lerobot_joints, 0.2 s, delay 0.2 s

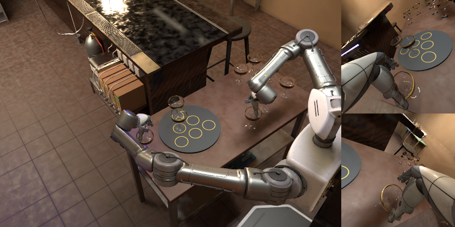R joints 95 64 -87 133 -109 101 -46, 459 -225 149, 0 0 -100, 69 -73 0, 103, tips 9 -8 133, 25 111 135, 6 111 135, -12 111 131. L joints 84 56 -97 52 -34 59 108, 765 264 149, 0 0 -100, -40 92 0, 104, tips 9 9 133, 25 -111 135, 6 -111 135, -11 -112 131. Torso joints 614. Base. Camera -78 864 1368, 50 -46 -73, -72 -69 -5
{"right_j1.pos": 94.6, "right_j2.pos": 63.9, "right_j3.pos": -87.2, "right_j4.pos": 133.3, "right_j5.pos": -109.4, "right_j6.pos": 101.2, "right_j7.pos": -45.8, "right_grip.pos": 100, "right_thumb_x.pos": 9.0, "right_thumb_y.pos": -8.5, "right_thumb_z.pos": 133.2, "right_index_x.pos": 24.8, "right_index_y.pos": 110.6, "right_index_z.pos": 135.1, "right_middle_x.pos": 6.3, "right_middle_y.pos": 111.2, "right_middle_z.pos": 135.1, "right_ring_x.pos": -11.6, "right_ring_y.pos": 111.4, "right_ring_z.pos": 131.2, "left_j1.pos": 84.2, "left_j2.pos": 55.7, "left_j3.pos": -96.6, "left_j4.pos": 52.0, "left_j5.pos": -33.9, "left_j6.pos": 58.9, "left_j7.pos": 108.4, "left_grip.pos": 100, "left_thumb_x.pos": 8.9, "left_thumb_y.pos": 8.8, "left_thumb_z.pos": 133.4, "left_index_x.pos": 24.9, "left_index_y.pos": -111.1, "left_index_z.pos": 135.3, "left_middle_x.pos": 6.5, "left_middle_y.pos": -110.9, "left_middle_z.pos": 135.3, "left_ring_x.pos": -11.3, "left_ring_y.pos": -111.5, "left_ring_z.pos": 131.3, "t1.pos": 614.2, "forward.pos": 0.0, "left.pos": 0.0, "turn_left.pos": 0.0}

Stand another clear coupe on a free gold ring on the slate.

{"right_j1.pos": 93.9, "right_j2.pos": 63.5, "right_j3.pos": -87.6, "right_j4.pos": 133.0, "right_j5.pos": -110.4, "right_j6.pos": 100.9, "right_j7.pos": -45.5, "right_grip.pos": 99, "right_thumb_x.pos": 9.0, "right_thumb_y.pos": -8.5, "right_thumb_z.pos": 132.8, "right_index_x.pos": 24.8, "right_index_y.pos": 110.6, "right_index_z.pos": 134.9, "right_middle_x.pos": 6.3, "right_middle_y.pos": 111.6, "right_middle_z.pos": 135.2, "right_ring_x.pos": -11.5, "right_ring_y.pos": 111.0, "right_ring_z.pos": 131.2, "left_j1.pos": 84.2, "left_j2.pos": 55.7, "left_j3.pos": -96.6, "left_j4.pos": 51.9, "left_j5.pos": -33.8, "left_j6.pos": 58.9, "left_j7.pos": 108.4, "left_grip.pos": 99, "left_thumb_x.pos": 9.3, "left_thumb_y.pos": 8.3, "left_thumb_z.pos": 134.0, "left_index_x.pos": 24.8, "left_index_y.pos": -111.1, "left_index_z.pos": 135.5, "left_middle_x.pos": 6.5, "left_middle_y.pos": -111.1, "left_middle_z.pos": 135.3, "left_ring_x.pos": -11.4, "left_ring_y.pos": -112.2, "left_ring_z.pos": 131.3, "t1.pos": 614.1, "forward.pos": 0.0, "left.pos": 0.1, "turn_left.pos": 0.0}
